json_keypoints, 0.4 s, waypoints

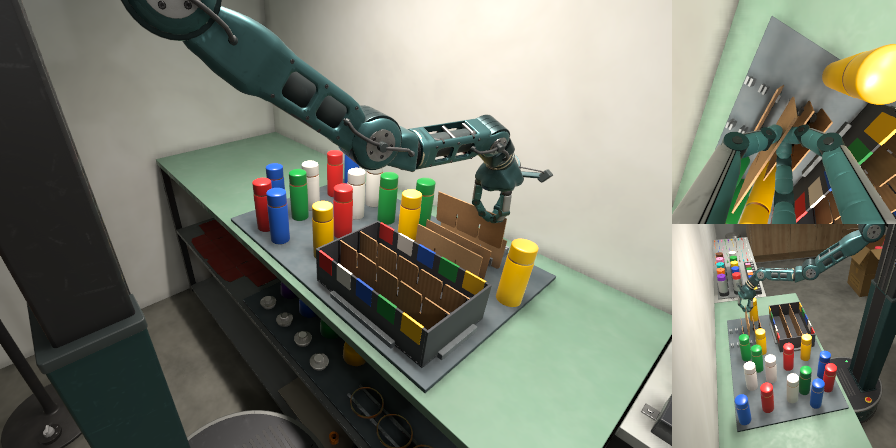R 692 -146 174, 14 0 -99, -99 0 -14, 0, tips 0 -10 153, 6 3 150, -6 3 151. Base. Camera -94 -522 632, 54 66 -52, 78 -63 0
{"arm": {"points": [675.3, -145.3, 293.0, 702.1, -145.7, 175.6, 682.3, -145.7, 172.8], "thumb": [0.0, -10.3, 153.3], "index": [5.5, 3.2, 150.0], "middle": [-5.6, 3.2, 151.4]}, "base": [0.0, 0.0, 0.000]}

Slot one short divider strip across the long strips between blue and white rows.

{"arm": {"points": [674.7, -145.4, 356.0, 712.8, -145.8, 240.2, 670.2, -145.8, 234.2], "thumb": [0.0, 16.4, 136.4], "index": [-17.2, -10.0, 131.4], "middle": [20.1, -11.5, 129.6]}, "base": [-0.1, 0.0, 0.000]}
